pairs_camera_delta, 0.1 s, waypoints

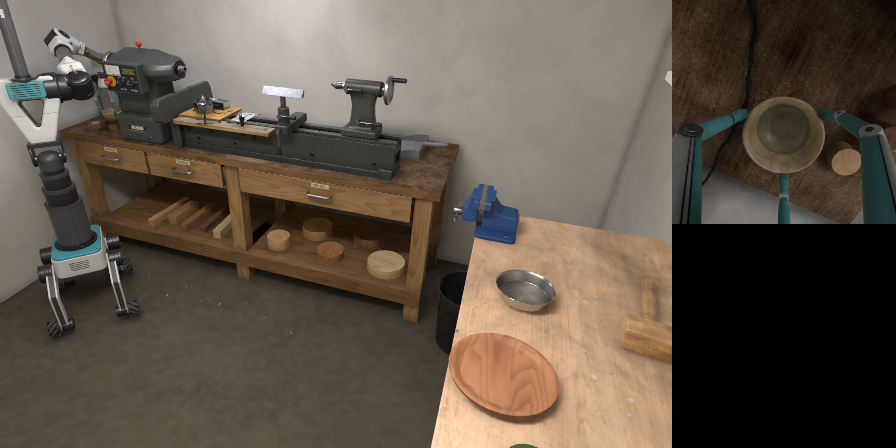R -1355 -680 2774, -1 86 51, -39 47 -79, 119, tips 0 -69 201, 56 32 202, -56 32 202. Base. Camera 903, 1 -86 -51

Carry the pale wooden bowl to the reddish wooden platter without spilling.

position x=+0 y=+2 z=+2 rotation rx=+0.0 ry=+0.2 rz=+0.5 grip=+24 thumb thumb_x=+0 thumb_y=-9 thumb_z=-2 index index_x=+11 index_y=+7 index_z=-3 middle middle_x=-12 middle_y=+7 middle_z=-3 | base forward=+0 left=+0 turn_left=+0.0
